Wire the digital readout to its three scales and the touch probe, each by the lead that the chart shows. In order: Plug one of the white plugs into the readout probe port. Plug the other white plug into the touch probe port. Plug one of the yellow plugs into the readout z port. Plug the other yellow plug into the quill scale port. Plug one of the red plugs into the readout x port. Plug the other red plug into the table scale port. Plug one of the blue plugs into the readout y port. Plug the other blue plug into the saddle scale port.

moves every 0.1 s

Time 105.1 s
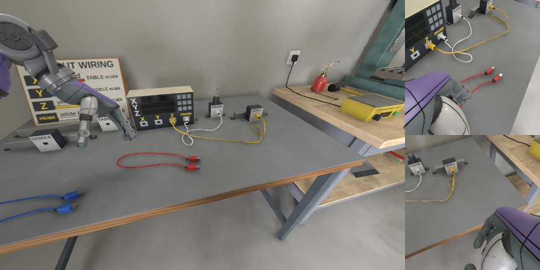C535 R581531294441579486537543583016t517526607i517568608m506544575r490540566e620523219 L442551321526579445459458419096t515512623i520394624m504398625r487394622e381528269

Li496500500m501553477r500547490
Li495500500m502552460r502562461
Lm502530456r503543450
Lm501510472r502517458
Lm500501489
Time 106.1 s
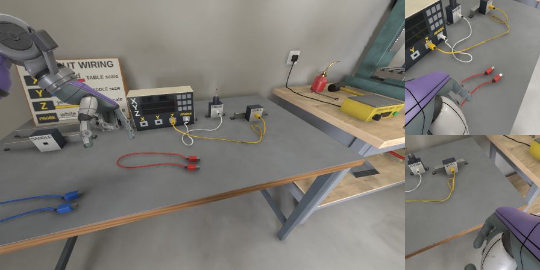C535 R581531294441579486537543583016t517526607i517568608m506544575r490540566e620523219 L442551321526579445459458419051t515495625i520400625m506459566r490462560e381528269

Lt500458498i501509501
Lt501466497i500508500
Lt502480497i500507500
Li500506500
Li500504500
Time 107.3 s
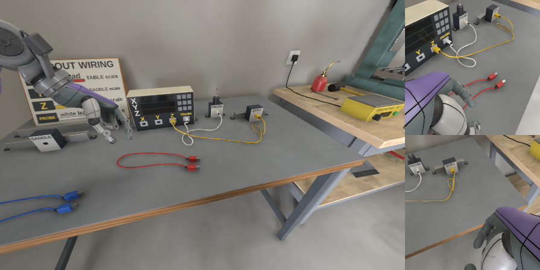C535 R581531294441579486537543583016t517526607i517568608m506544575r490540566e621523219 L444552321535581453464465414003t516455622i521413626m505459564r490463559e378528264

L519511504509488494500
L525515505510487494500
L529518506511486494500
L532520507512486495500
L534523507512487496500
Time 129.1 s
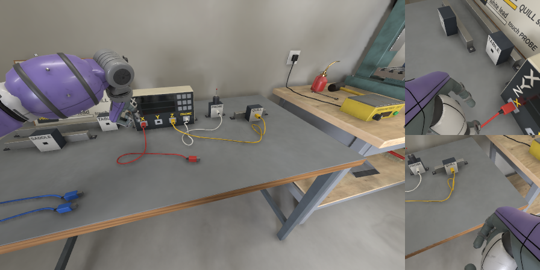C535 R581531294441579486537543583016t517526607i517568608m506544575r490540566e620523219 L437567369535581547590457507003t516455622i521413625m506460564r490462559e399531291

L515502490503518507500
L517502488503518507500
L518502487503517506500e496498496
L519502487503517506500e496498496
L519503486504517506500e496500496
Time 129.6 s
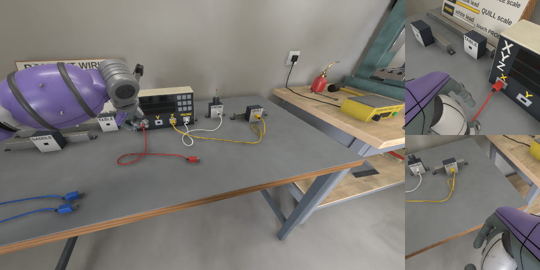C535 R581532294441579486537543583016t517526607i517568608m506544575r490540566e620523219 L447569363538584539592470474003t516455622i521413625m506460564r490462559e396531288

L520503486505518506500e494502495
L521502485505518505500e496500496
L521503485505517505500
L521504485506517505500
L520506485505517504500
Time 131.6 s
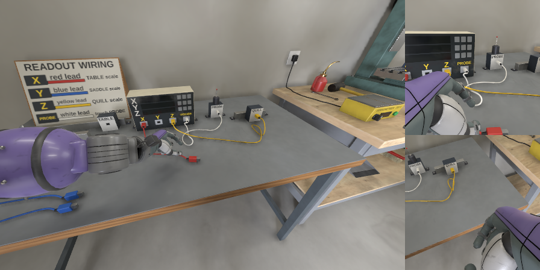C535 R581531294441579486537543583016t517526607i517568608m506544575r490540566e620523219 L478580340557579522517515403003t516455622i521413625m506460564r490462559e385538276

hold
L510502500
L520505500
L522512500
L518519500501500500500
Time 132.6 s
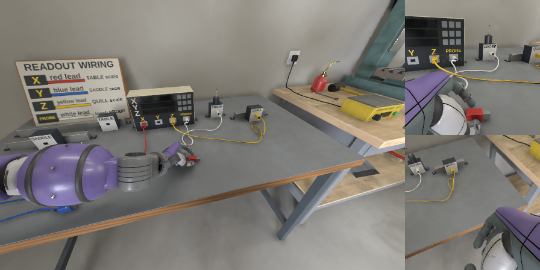C535 R581531294441579486537543583016t517526607i517568608m506544575r490540566e620523219 L488592340557579523517516403002t517454621i521413625m506460564r490462559e393547283

Lt499501501
L499502500t498503502
Lt497504502
Lt498501501i500507500
Lt498500500i500516501
Lt500490495i501515501
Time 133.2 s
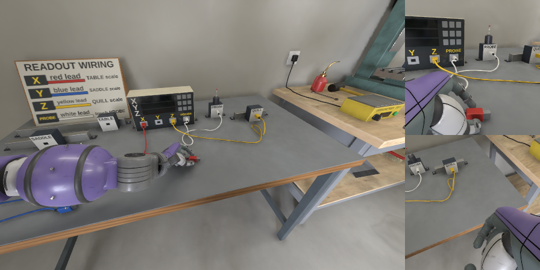C535 R581531294441579486537543583016t517526607i517568608m506544575r490540566e620523219 L488592340557579523517516403000t518453622i521420626m506460564r490462559e393547283

Lt500486491i500515499
Lt500484489i499516498
Lt501485488i499519497
Lt503484489
Lt506484490
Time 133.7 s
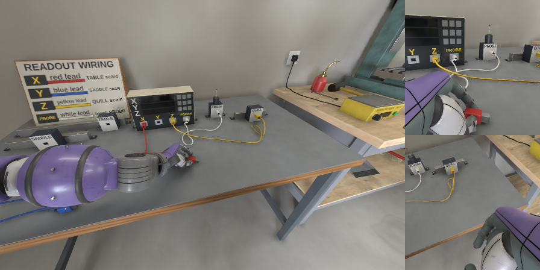C535 R581531294441579486537543583016t517526607i517568608m506544575r490540566e620523219 L488592340557579523517516403000t515448617i522426627m506460564r490462559e393547283

Lt508484492
Lt510483494
Lt511482494
hold
hold
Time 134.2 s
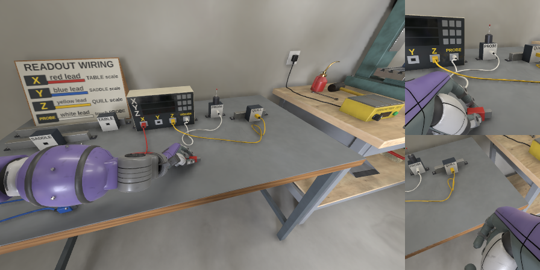C535 R581531294441579486537543583016t517526607i517568608m506544575r490540566e620523219 L488592340557579523517516403000t522447621i523424628m506459564r490462559e393547283

hold
hold
hold
L499492501499499500500e500492502
L497484501498498500500
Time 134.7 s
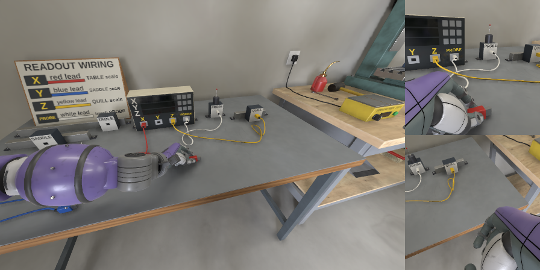C535 R581531294441579486537543583016t517526607i517568608m506544575r490540566e620523219 L487591340557579523517515403000t525447621i522424628m506459564r490462559e393545283

L495482501496495499500
L493485502493492499500
L490486503490489499500
L487486504489487498500
L484486505489486497500
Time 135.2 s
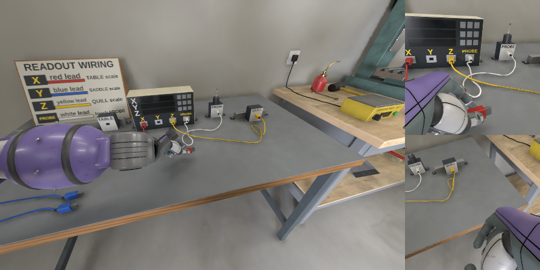C535 R581531294441579486537543583016t517526607i517568608m506544575r490540566e620523219 L482582341555581521534501406000t526447621i522424628m506459564r490462559e393540284

L481487505489487496500
L478488506489487496500
L475490507489486495500e494489494
L474491507490486494500
L471492507490486494500
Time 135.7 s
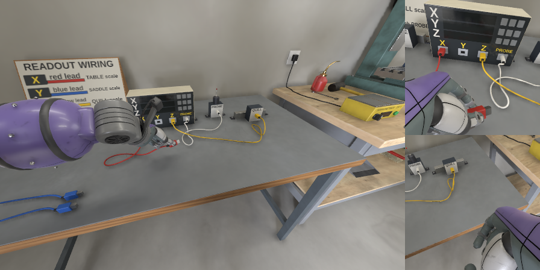C535 R581531294441579486537543582016t517526607i517568608m506544575r490540566e620523219 L470576344558579519556479420000t526447621i522424628m506459564r490462559e389535281

L469493508490486494500
L468494509491486493500
L467495510491486492500
L466496510492487491500
L466498510493487491500
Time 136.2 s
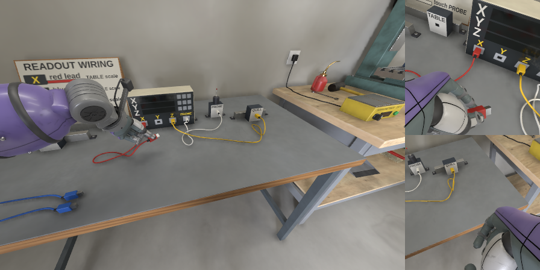C535 R581531294441579486537543583016t517526607i517568608m506544575r490540566e620523219 L453573349564574521569457442000t526447621i522424628m506459564r490462559e384533274

L465498510493486491500
L464499511493486491500e493495489
L464500511494486490500
L464501511495486490500
L465502511495486490500
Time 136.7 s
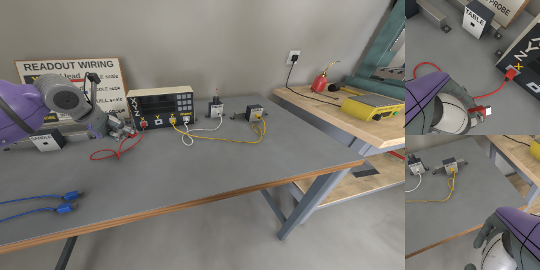C535 R581531294441579486537543583016t517526607i517568608m506544575r490540566e620523219 L434572356570565530571438467000t526447621i522424628m506459564r490462559e380533268

L466502511496486489500
L467503511497486489500
L467504511498486489500
L468505512498486489500
L470505512499486488500
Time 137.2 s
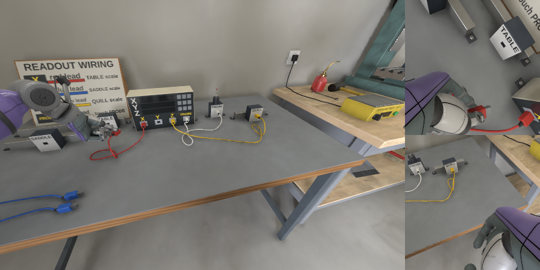C535 R581531294441579486537543583016t517526607i517568608m506544575r490540566e620523219 L415574363573551546562422489000t526447621i522424628m506459564r490462559e378533265

L471506512499486488500
L473506512500486488500
L476507512501486488500
L478507512502486489500
L480507512502486489500
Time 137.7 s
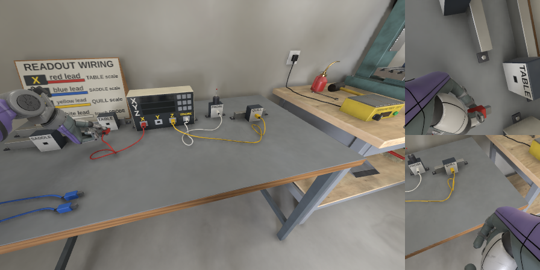C535 R581531294441579486537543583016t517526607i517568608m506544575r490540566e620523219 L401576370568535565543410503000t526447621i522424628m506459564r490462559e378535264

L484507511502487490500
L487507510503489491500
L488509513502492494500
L490509515501496497500
L495506510
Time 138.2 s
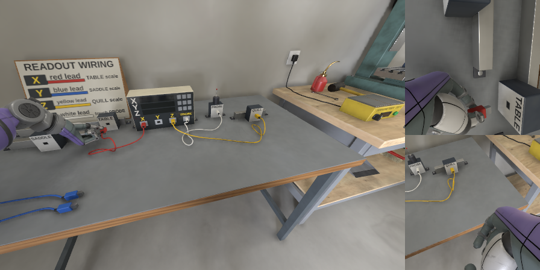C535 R581531294441579486537543583016t517526607i517568608m506544575r490540566e620523219 L394580377560523577529405506000t526447621i522424628m506459564r490462559e380538267

L498502503
L499500500
hold
hold
L500501507505503506500
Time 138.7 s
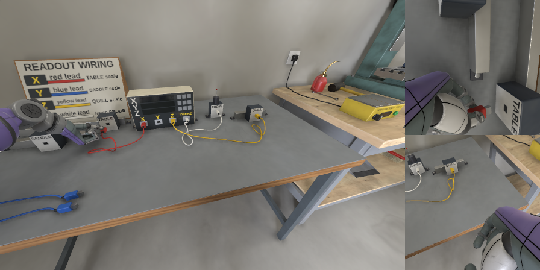C535 R581531294441579486537543583016t517526607i517568608m506544575r490540566e620523219 L393581378560523577529405506000t526447621i522424628m506459564r490462559e381538268

L499501513508505511500e504499507
L499501510506504508500
hold
L500500500
hold
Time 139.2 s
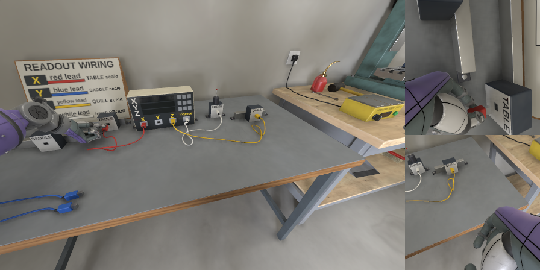C535 R581531294441579486537543583016t517526607i517568608m506544575r490540566e620523219 L393581382562523575539408496000t526447621i522424628m506459564r490462559e382538270

hold
L499500502
L498500505
L498500508499499500500
L499499508
L498499507
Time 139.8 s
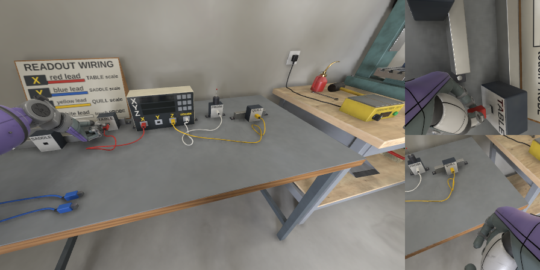C535 R581531294441579486537543583016t517526607i517568608m506544575r490540566e620523219 L392581385561524576539408497000t526447621i522424628m506459564r490462559e384539273

L498500505
L499500504
hold
hold
hold
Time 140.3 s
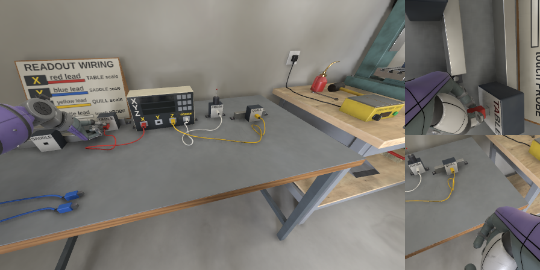C535 R581531294441579486537543583016t517526607i517568608m506544575r490540566e620523219 L392581386561524575539408498000t526447621i521424628m506459564r490462559e385539275

L500500503
L500500506
L500499508
L500499507
hold
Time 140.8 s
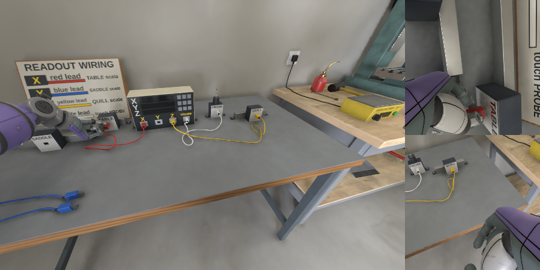C535 R581531294441579486537543583016t517526607i517568608m506544575r490540566e620523220 L391581388561525575539408498000t524447621i521424627m506459564r490462559e386540277

hold
L501500503
L501500501
L501500501
hold
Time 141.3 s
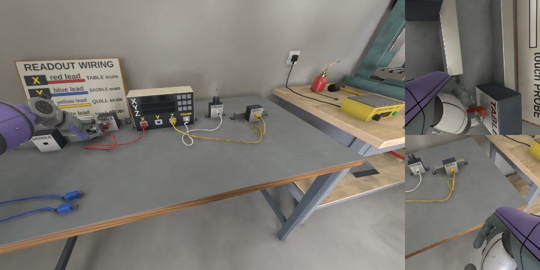C535 R581531294441579486537543583016t517526607i517568608m506544575r490540566e620523219 L391581387561524576539408498000t525447621i521424628m506459564r490462559e386540277

hold
Lt492504500i500486499
Lt488505500i500477498
Lt485507500i500477498
Lt489506500i500491499
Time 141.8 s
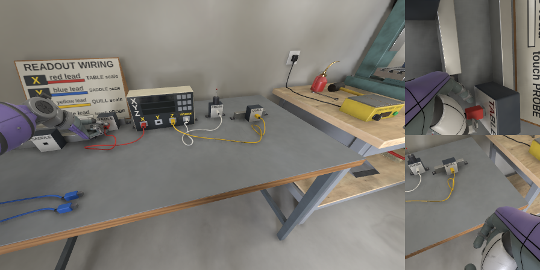C535 R581531294441579486537543583016t517526607i517568608m506544575r490540566e620523219 L391581388561524576539408497006t512452621i521402626m506459564r490462559e386540277

Lt499502501i500507501
Lt508497501i500514502
Lt508501502i500511501
Lt503506502
Lt499508502
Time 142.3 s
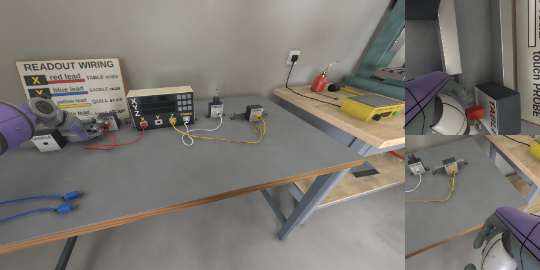C535 R581531294441579486537543583016t517526607i517568608m506544575r490540566e620523219 L392581388561524576539408497002t517455623i521415628m506459564r490462559e386540277

Lt498507501
Lt499505500
Lt499503500
L499500499
L496500497t500501500
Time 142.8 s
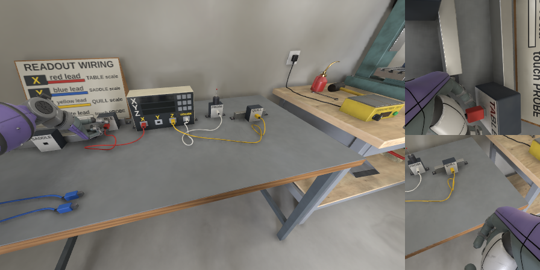C535 R581531294441579486537543583016t517526607i517568608m506544575r490540566e620523219 L391581387561524576539408497010t515462624i521415627m506459564r490462559e386540277

L493500494
L489500492
L487501490
L489502492
L492504495500500500500
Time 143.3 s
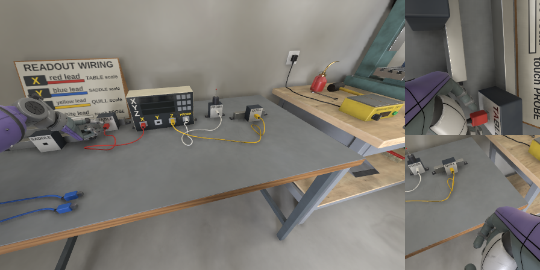C535 R581531294440579486537543583016t517526607i517568608m506544575r490540566e620523219 L388580385561524575539408497008t515463624i521420628m506459564r490462559e384539274

hold
hold
L493502494496499504500t500514501i494488497m501497510r500498507
L492500492493498507500t500522497i494493492
L493499492490497509500t501519488i496500484
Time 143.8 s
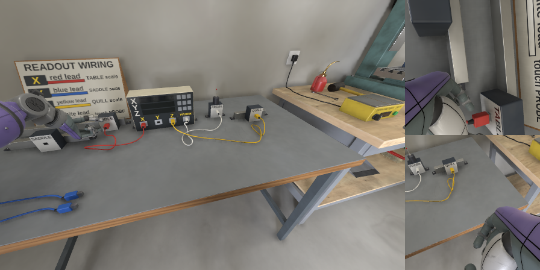C535 R581531294440579486537543583016t517526607i517568608m506544575r490540566e620523219 L388579383558532574546411503023t515478623i516422623m507457573r490460565e383538274

L494501493488497511500t500510483i499503482
L494501495488496512500t500504486i501502488
L502499500489497512500t500497492i501508495
L505501502489497512500t501491497i501509499
L506503503488497512500t502488499i501505500
